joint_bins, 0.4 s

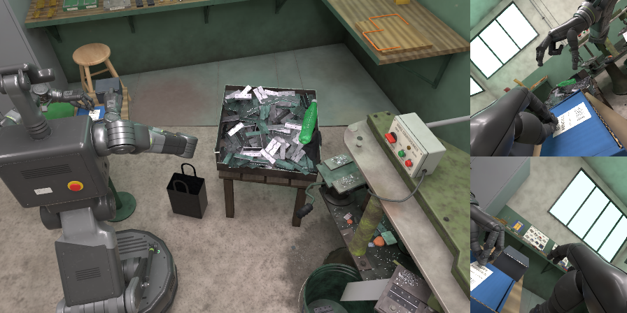R joints 32 41 -56 137 -27 -79 68, 461 -135 963, 70 0 -71, 71 0 70, 89, tips 15 -5 124, 24 99 125, 6 98 125, -10 41 66, -21 39 59. L joints 61 20 -56 57 123 -66 -81, 547 -9 891, -3 -57 -82, 5 82 -57, 0, tips 15 -43 124, 23 -48 125, 6 -49 124, -10 -43 56, -22 -42 51. Torso joints 279. Base. Camera -900 -457 2017, 66 -11 -74, -19 -98 -2

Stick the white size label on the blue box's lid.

118 174 147 140 147 150 149 235 128 128 128 128 128 128 128 128 128 128 128 128 128 128 128 119 138 126 157 124 141 140 1 128 128 128 128 128 128 128 128 128 128 128 128 128 128 128 128 128 128 128
